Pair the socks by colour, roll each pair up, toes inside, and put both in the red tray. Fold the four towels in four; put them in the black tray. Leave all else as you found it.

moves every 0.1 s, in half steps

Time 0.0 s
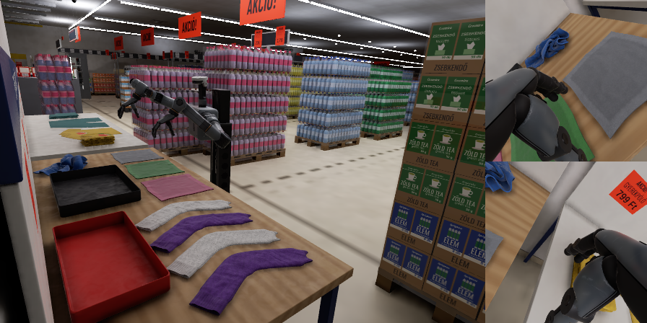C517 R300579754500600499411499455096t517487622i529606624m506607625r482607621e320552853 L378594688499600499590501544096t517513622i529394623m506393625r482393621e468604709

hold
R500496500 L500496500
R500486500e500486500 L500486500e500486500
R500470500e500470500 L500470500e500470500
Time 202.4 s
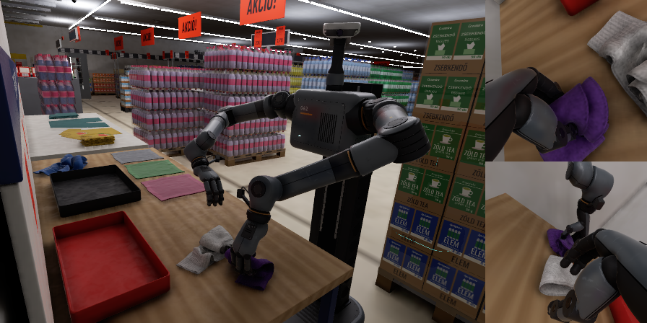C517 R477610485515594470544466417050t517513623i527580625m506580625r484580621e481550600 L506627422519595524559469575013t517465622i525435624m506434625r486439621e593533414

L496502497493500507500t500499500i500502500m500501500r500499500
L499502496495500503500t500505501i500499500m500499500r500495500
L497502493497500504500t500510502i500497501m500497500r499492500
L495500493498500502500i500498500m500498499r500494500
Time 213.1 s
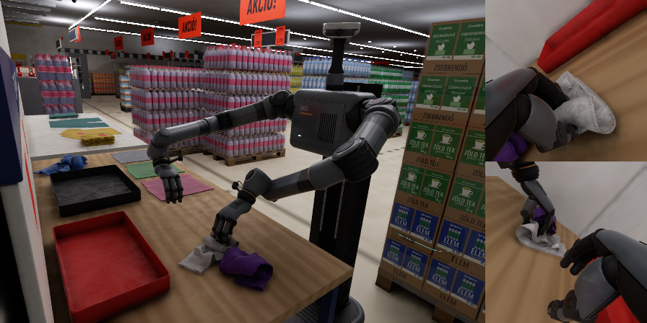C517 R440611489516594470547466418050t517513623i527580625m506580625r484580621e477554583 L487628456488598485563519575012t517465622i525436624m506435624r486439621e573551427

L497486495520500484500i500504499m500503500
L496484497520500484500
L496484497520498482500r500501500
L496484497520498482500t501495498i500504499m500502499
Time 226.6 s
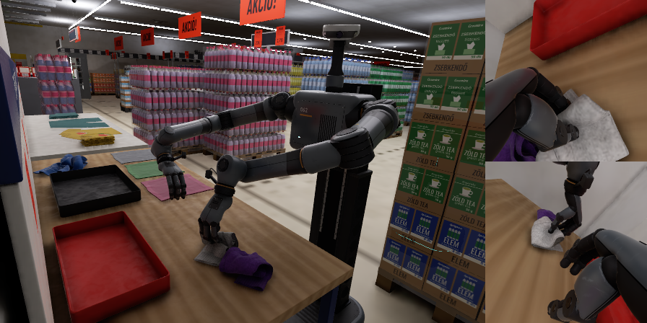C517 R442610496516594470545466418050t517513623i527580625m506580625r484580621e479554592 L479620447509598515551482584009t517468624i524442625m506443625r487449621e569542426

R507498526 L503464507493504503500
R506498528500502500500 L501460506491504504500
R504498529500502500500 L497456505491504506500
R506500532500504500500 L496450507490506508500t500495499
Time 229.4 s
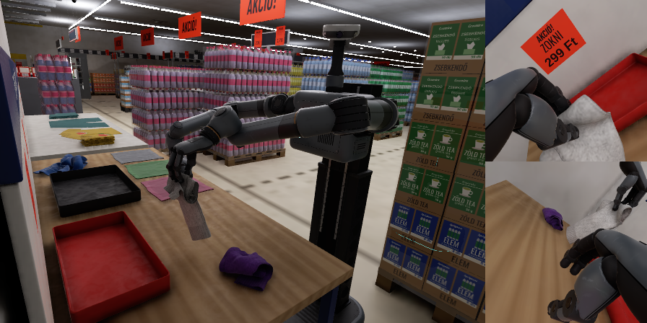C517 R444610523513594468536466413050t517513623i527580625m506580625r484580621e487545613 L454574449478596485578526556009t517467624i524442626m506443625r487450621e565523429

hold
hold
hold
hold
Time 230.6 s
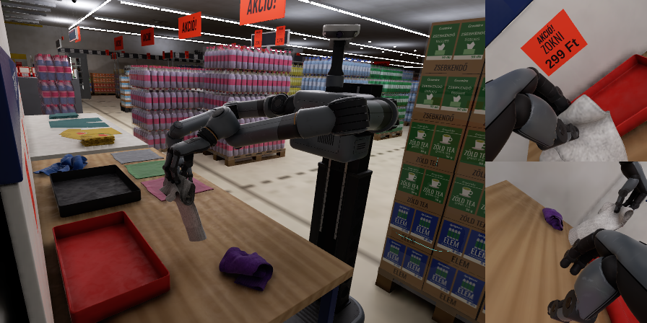C517 R444610523513594468536466413050t517513623i527580625m506580625r484580621e487544613 L451574446477596484579528555009t517467624i524442626m506443625r487450621e564523429

R500500500 L486506481497504504500e500504500
L499512496498504502500
L509516508500504502500
L515526515500504502500
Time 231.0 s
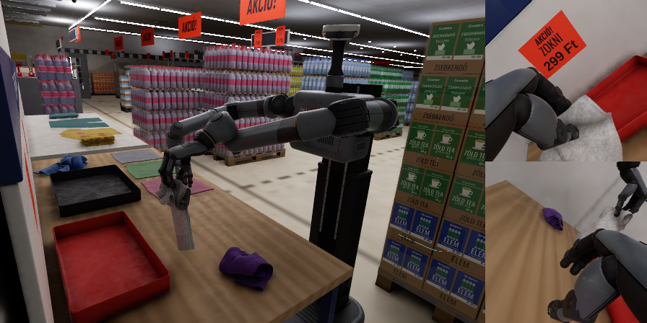C517 R444610523513594468536466413050t517513623i527580625m506580625r484580621e487545613 L450576444475595484580530552009t517467624i524442626m506443625r487450621e565524428

L520534521500504502500
L523536525
L523538525500502502500
L523538525e503514496
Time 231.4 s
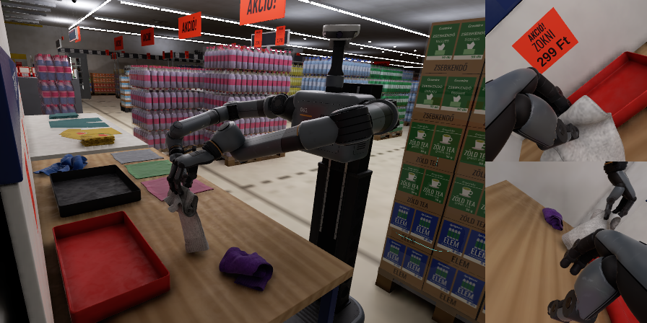C517 R444610523513594468536466413050t517513623i527580625m506580625r484580621e487545613 L454584449473595484580531550009t517467624i524442626m506443625r487450621e567529427

L525538526498502502500
L525536528
L526538530500502500500
L526538532500504500500
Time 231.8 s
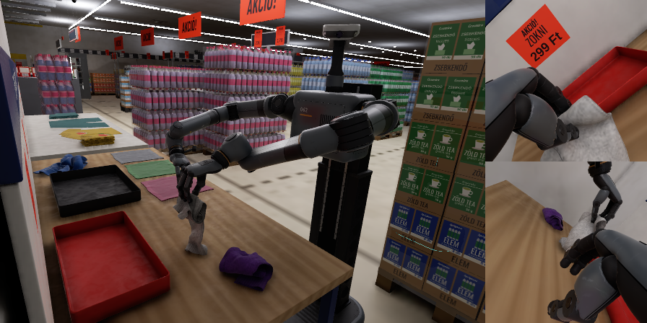C517 R444610523513594468536466413050t517513623i527580625m506580625r484580621e487545613 L460592455472595483581532549009t517467624i524442626m506443625r487450621e567533426

L526540532
L528540532500502502500e500520502
L528540532
L526538532500502502500
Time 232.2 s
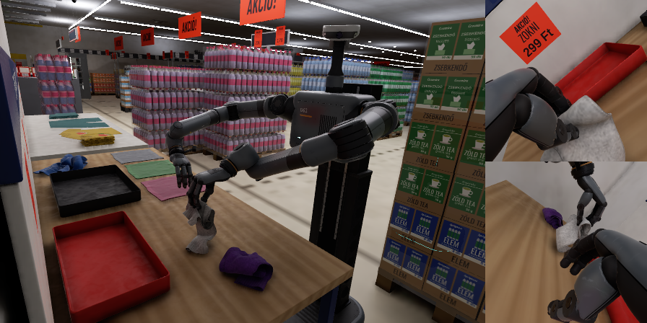C517 R444610523513594468536466413050t517513623i527580625m506580625r484580621e487545613 L466601462471594483581534548009t517467624i524442626m506443625r487450621e568538427

L526538532
L528536532500502502500
L526536532498502502500e496522509
L526536530498502502500e496518509
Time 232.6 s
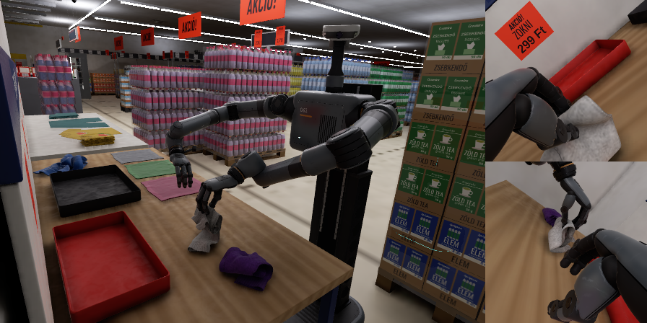C517 R444610523513594468536466413050t517513623i527580625m506580625r484580621e487545613 L471610469469594483581535546009t517467624i524442626m506443625r487450621e567544428

L525534530e498520508
L526536530500502500500e498524508
L526534532500502502500e498524510
L526532532500502502500
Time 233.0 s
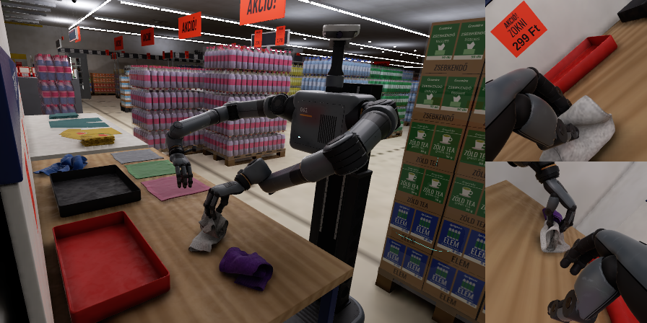C517 R444610523513594468536466413050t517513623i527580625m506580625r484580621e487545613 L477617476468593483582536545009t517467624i524442626m506443625r487450621e567549430

L524532532500502502500
L524534532500502502500
L525530530
L515518517500502500500
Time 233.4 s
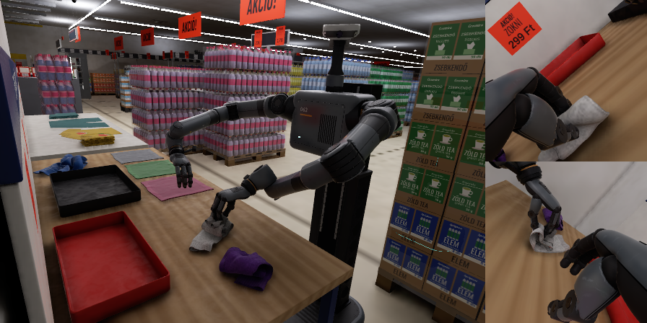C517 R444610523513594468536466413050t517513623i527580625m506580625r484580621e487544613 L482624482467593483582538544009t517467624i524442626m506443625r487450621e567555433

Lm500502500
hold
hold
Li500503499m500503499
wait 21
Lt500496499i500502499m500501499r500499500
L502500500t500499499i500498499m500497499r499492500
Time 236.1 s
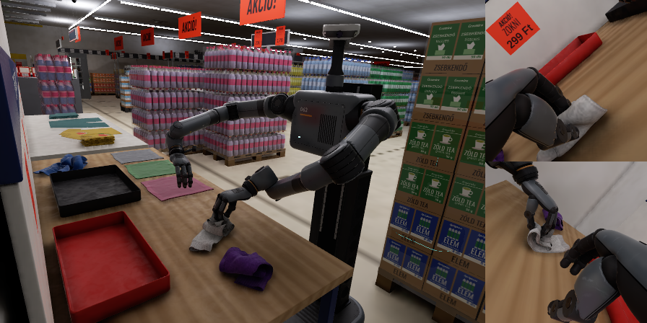C517 R444610523513594468536466413050t517513623i527580625m506580625r484580621e487544613 L483625483467593483582537543008t517468625i524442625m506443625r487450621e567555433

L502500500500500498500t500498499i500499499m500498499
Lt500503499i501494499m500493499r499492499
L502498500500500498500t500500499i500498500m500496500r499494500
L502498502501500496500t500506499i501492500m500491500r499491500e496492499
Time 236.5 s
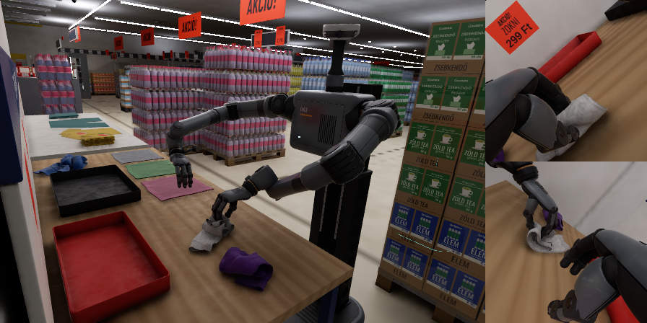C517 R444610523513594468536466413050t517513623i527580625m506580625r484580621e487544613 L483625483468593483582536543015t517469624i525437624m506438624r486441621e567555433

L502498502t500503499i500497500m500496500r499494500e496492499
L504498503503500496500t500507500i501493500m500493500r499491500e496492499
L504498503503500496500t500503500i500498500m500498500r500496500e500496498
L504498503503500496500t500506500i501494500m500495500r499493500
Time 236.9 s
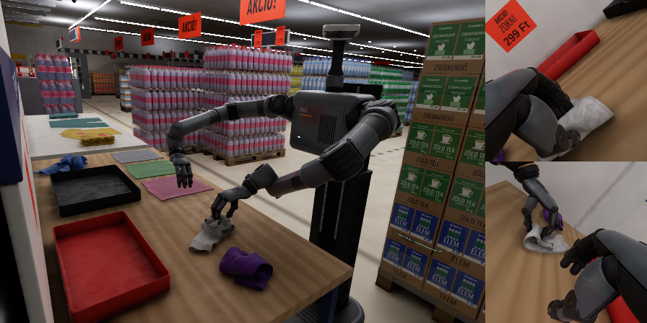C517 R444610523513594468536466413050t517513623i527580625m506580625r484580621e487544613 L484624484470594485583533544027t517475623i526431625m506431624r486432621e566553433

L504498501503500495500t500503500i500498500m500498500r500497500
L506492501503500495500t500505500i500495500m500495500r500495500
L505484503504500493500i500498500m500498500
L509474506504500491500t500504500i500496500m500496500r500496500
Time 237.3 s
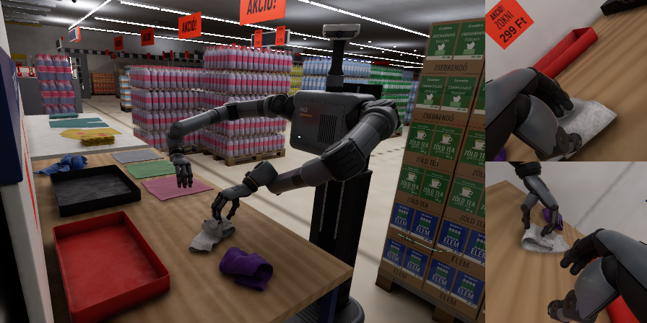C517 R444610523513594468536466413050t517513623i527580625m506580625r484580621e487544613 L485623485475596487585529545036t517479623i526427625m506427624r485427621e567552432

L511466504504500489500
L513458505506500489500t500504500i500496500m500496500r500496500
L513460507506500489500e500470488
L507474504504500493500
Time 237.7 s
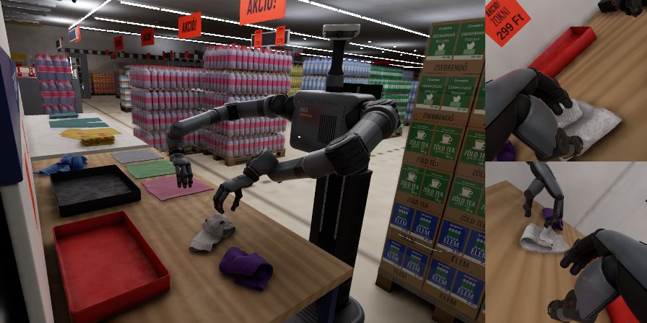C517 R444610523513594468536466413050t517513623i527580625m506580625r484580621e487545613 L488615486482598491587520546043t517483623i526423625m506423624r485423621e568547429

hold
hold
hold
hold
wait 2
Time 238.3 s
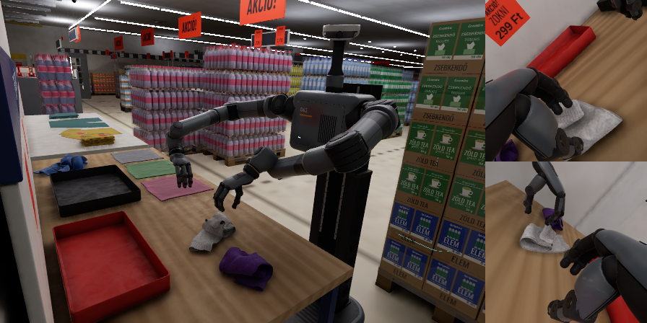C517 R444610523513594468536466413050t517513623i527580625m506580625r484580621e487545613 L488614486484598492587518546045t517484623i526423625m506422624r485422621e567546429

L485500483506492489500t500497500i500501500r500501500
L470502465512484480500t501493500i500503500m500502500r500502500
L467502461513482478500t500499500i500501500m500501500
L470502465513484478500t500496500i500503500m500502500r500503500
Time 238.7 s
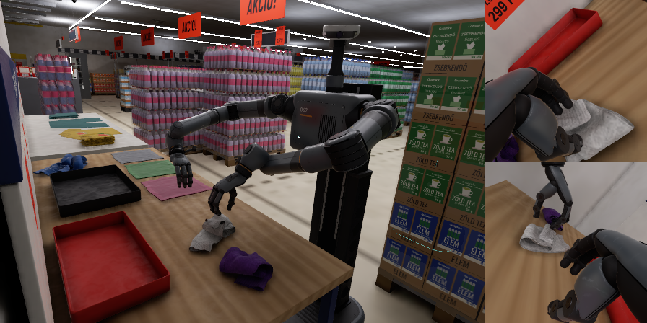C517 R444610523513594468536466413050t517513623i527580625m506580625r484580621e487545613 L484614481496600498584505554039t517480623i526425625m506424624r485424621e567545429

L472504468514484480500t500501500m500502500
L475504470513486484500t500498500m500501500r500503500e488492508
L479506473511488486500t500494500i500503500m500502500
L481508476509488488500t500501500i500499500m500501500r500502500
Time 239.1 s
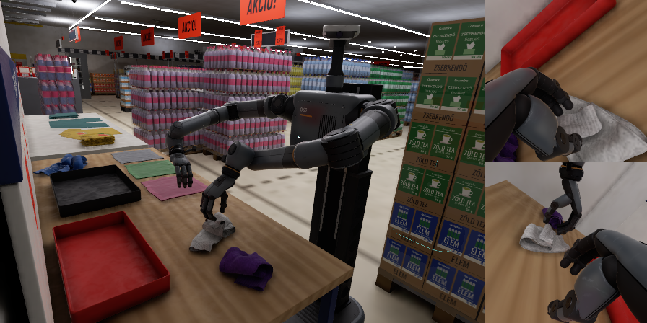C517 R444610523513594468536466413050t517513623i527580625m506580625r484580621e487545613 L479615474509599508577488563036t517478623i526427625m506425624r485427621e564544431

L484510480508490491500t500498500i500502500m500502500
L487508485506494493500t500501500i500502500r500502500
L492510488505496495500i500501500m500500501
L495510493503496496500t500495500i500503500m500501500
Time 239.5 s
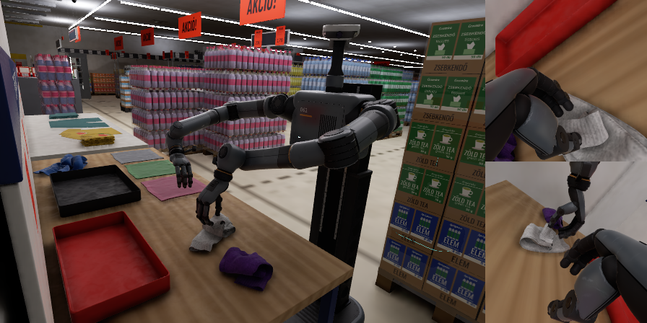C517 R444610523513594468536466413050t517513623i527580625m506580625r484580621e487545613 L476617471515598514572480566033t517477623i526429625m506427625r485429621e563545433

L499512496t501490498i500505499m500503499
L498512500t500501500i500501500m500501499
L500516500t500503500m500502500
L500518500
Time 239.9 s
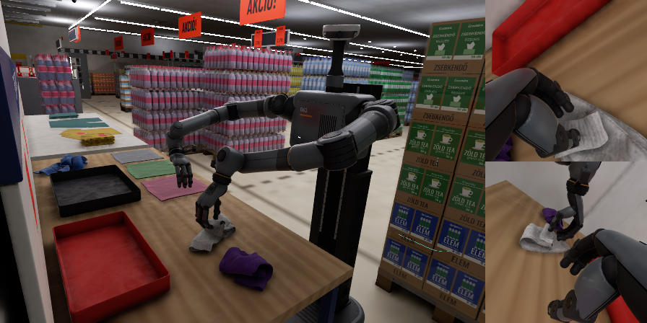C517 R444610523513594468536466413050t517513623i527580625m506580625r484580621e487545613 L475620471515598514572479567029t517475623i526431624m506428624r485429621e562547434

L502522500t500503501
L502522500t500501501
hold
L500502500
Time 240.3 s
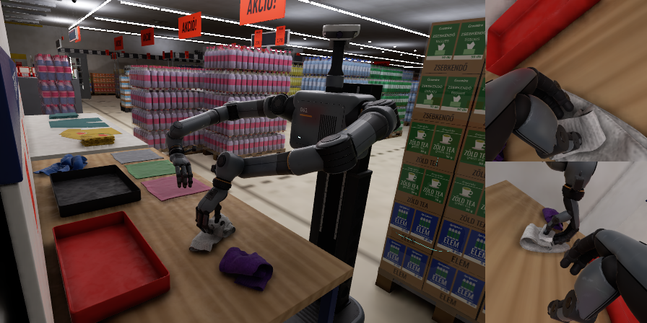C517 R444610523513594468536466413050t517513623i527580625m506580625r484580621e487545613 L476624471515598514571479567031t517477624i526430625m506429624r485429621e562549434

L500500500
hold
Lt500497500i500502500m500502500r500503500
L500500500505500497500t500495499m500501500r501506500
L500500500507500493500t500497500m500502500r500502500
L500500500508500491500m500500501r500504500
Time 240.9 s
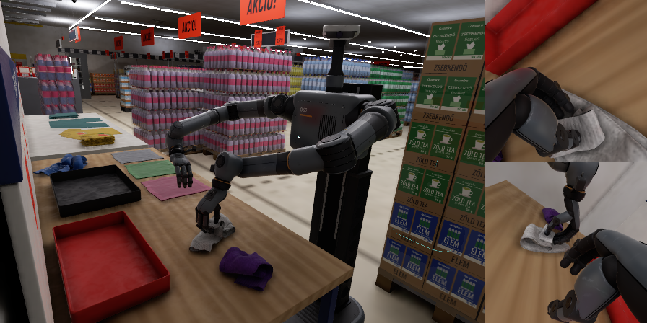C517 R444610523513594468536466413050t517513623i527580625m506580625r484580621e487545613 L476624471518597517571475566026t517474623i525432625m506431624r486433621e562549434

L502500500508500491500t500496500i500502500m500501500r500503500
L502500502508500491500t500499500m500502500r500502500
L502500500508500491500t500495500i500504500m500506500r500505500
L500500500508500491500t500496500i500504500e493492505
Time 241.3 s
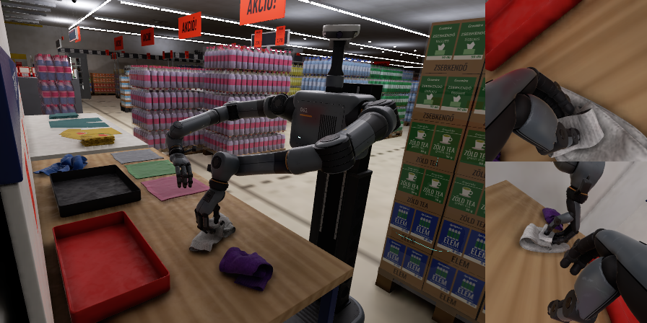C517 R444610523513594468536466413050t517513623i527580625m506580625r484580621e487545613 L476625471524594523569467564022t517471624i525434625m506433625r486436621e562549435

L500500500508500491500t500496500i500505500m500505500r500505500
L500500500508500491500t500495500i500505500m500506500r500504500
L502502500508500489500i500505500m500506500r500505500
L502502500508500491500t500495500i500505500m500506500r500505500
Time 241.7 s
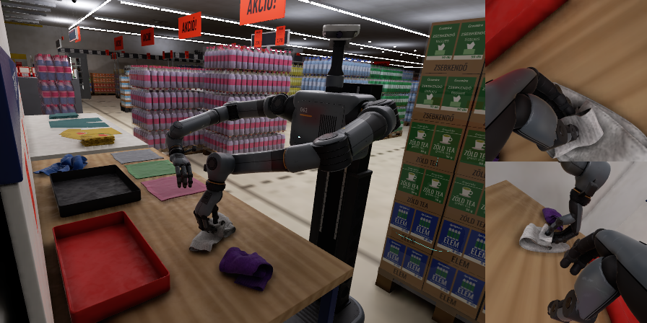C517 R444610523513594468536466413050t517513623i527580625m506580625r484580621e487545613 L476625471531591529566458562010t517466624i525439625m506440625r486442621e560548437

L502502502508500491500t500495500i500505500m500506500r500505500
L500500500505500495500t500495500i500505500m500506500r500505500
Lt500494500i499506500m500506500r500505500
Lt500493500i499506500m500507499r500506500
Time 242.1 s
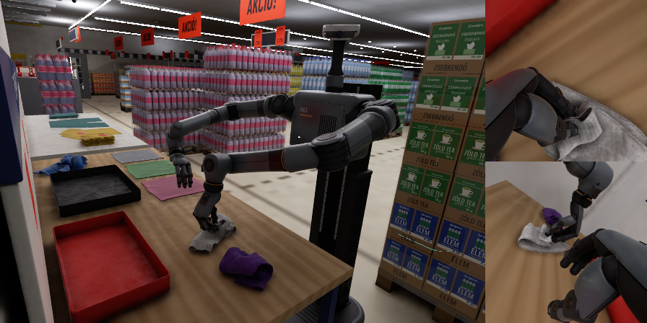C517 R444610523513594468536466413050t517513623i527580625m506580625r484580621e487545613 L476625472534588532565453560002t517464625i524444625m506446626r487448621e560549438

Lt500492499i499507499m500507499
Lt500493498i500505498m500504498
Lt501486496i499508497m500506497
Lt501480494i499511496m500508496
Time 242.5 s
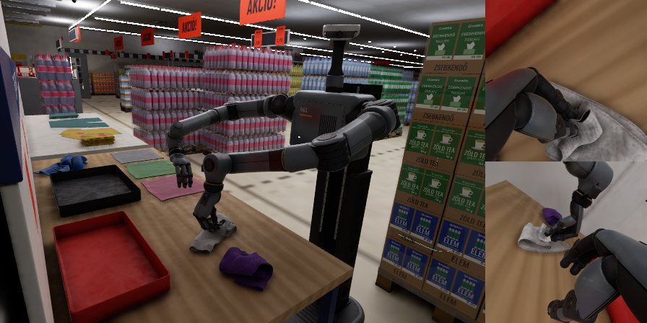C517 R444610523513594468536466413050t517513623i527580625m506580625r484580621e487545613 L476625472534588532565453560001t517464625i524446626m506447626r487452621e560549438

Lt502478493i499512496m500509496
hold
hold
L499492496495496505500
L495484493490494508500
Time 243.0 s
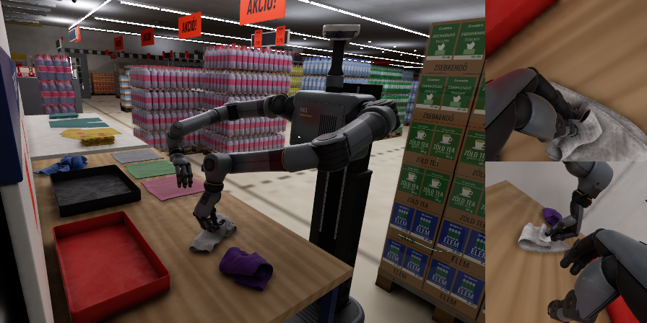C517 R444610523513594468536466413050t517513623i527580625m506580625r484580621e487545613 L476624471532589531565455562000t516463625i524446626m506447627r487452621e560548437

L496480491490492510500
L495480493489492512500
L495482495490492510500
L493482493490492510500
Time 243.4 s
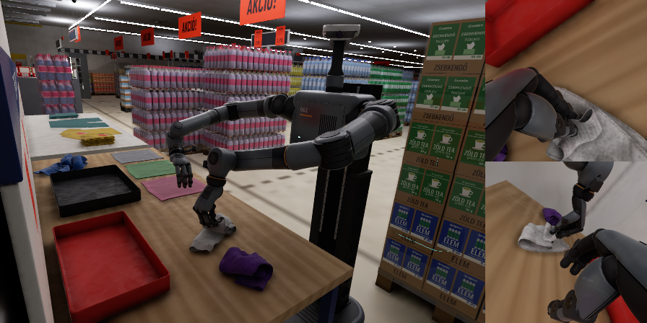C517 R444610523513594468536466413050t517513623i527580625m506580625r484580621e487545613 L475620470523594525564465569000t516463625i524446626m506447627r487452621e561547435

L493482493490492510500
L495482493490494508500
L499490496493496505500
hold
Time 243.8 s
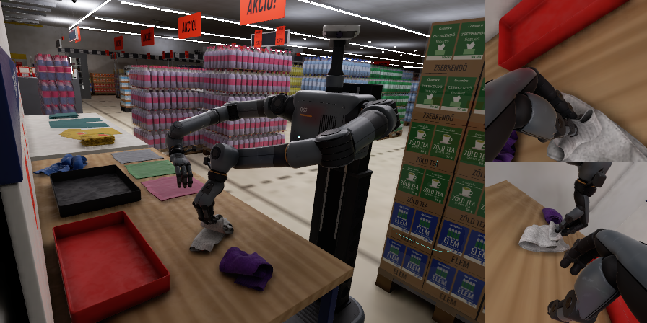C517 R444610523513594468536466413050t517513623i527580625m506580625r484580621e487545613 L474617468517597520562474574000t516463625i524446626m506447627r487452621e561545434

hold
hold
hold
L498500491498492502500
L495502483495486505500
